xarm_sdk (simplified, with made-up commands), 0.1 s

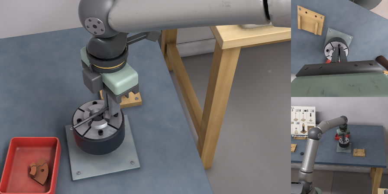R 573 -248 138, 0 1 -100, -40 92 1, 4. Camera 638 256 768, -16 -62 -77, -97 24 1
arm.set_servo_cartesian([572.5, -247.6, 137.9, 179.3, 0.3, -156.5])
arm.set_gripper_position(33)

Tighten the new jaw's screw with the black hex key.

arm.set_servo_cartesian([572.3, -249.6, 137.4, 179.4, 0.3, -184.4])
arm.set_gripper_position(0)
